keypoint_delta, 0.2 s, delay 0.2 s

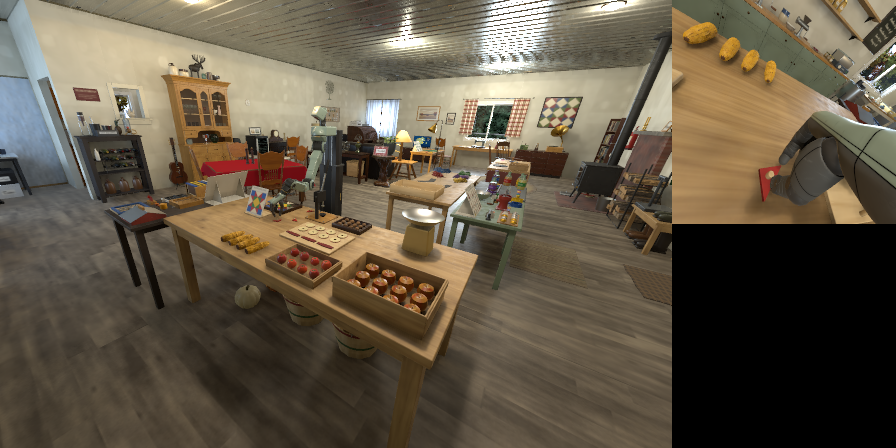R -440 697 1859, 0 100 0, -87 0 -49, 10, tips 20 36 148, 21 76 150, 8 53 89, -14 48 80. Base. Camera 756, 1 38 92, 100 -3 0

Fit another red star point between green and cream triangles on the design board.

R500503501499499498499499498t500499500i500499500m500500500r500500499 B500500500
